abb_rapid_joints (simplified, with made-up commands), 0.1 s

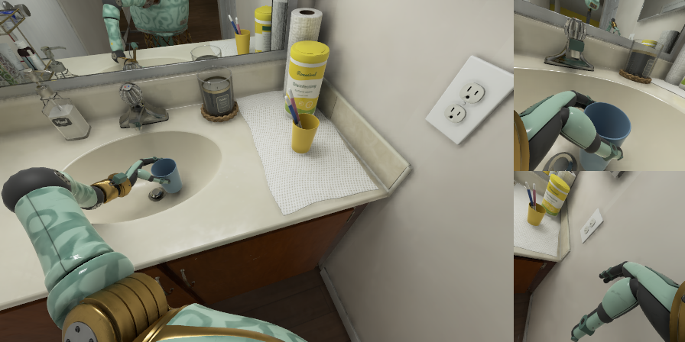R joints 153 55 84 87 104 106 -147, 346 -255 1111, 0 0 -100, 100 0 0, 81, tips 13 -10 103, 18 89 104, 3 90 105. L joints 132 71 -34 74 -92 56 102, 368 487 771, 64 -57 -51, -67 -74 -1, 65, tips 12 1 105, 17 -78 106, 3 -77 105. Torso joints 557. Camera 122 38 1293, 56 30 -77, 47 -88 0
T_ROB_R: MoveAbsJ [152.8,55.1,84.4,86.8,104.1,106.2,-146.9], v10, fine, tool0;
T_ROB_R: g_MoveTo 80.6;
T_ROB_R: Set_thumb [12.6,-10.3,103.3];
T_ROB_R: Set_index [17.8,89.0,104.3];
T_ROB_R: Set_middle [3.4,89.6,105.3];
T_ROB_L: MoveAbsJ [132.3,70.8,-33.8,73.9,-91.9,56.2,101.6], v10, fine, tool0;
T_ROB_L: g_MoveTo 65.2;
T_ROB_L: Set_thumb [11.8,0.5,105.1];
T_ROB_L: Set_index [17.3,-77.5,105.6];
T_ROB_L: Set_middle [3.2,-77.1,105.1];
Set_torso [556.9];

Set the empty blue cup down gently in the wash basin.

T_ROB_R: MoveAbsJ [152.8,55.3,84.4,87.0,104.1,106.2,-146.9], v10, fine, tool0;
T_ROB_L: MoveAbsJ [129.9,75.1,-27.1,71.7,-96.2,53.0,101.3], v300, fine, tool0;
T_ROB_L: g_MoveTo 50.1;
T_ROB_L: Set_thumb [12.8,-9.5,106.1];
T_ROB_L: Set_index [17.2,-71.8,106.1];
T_ROB_L: Set_middle [3.4,-72.6,104.6];
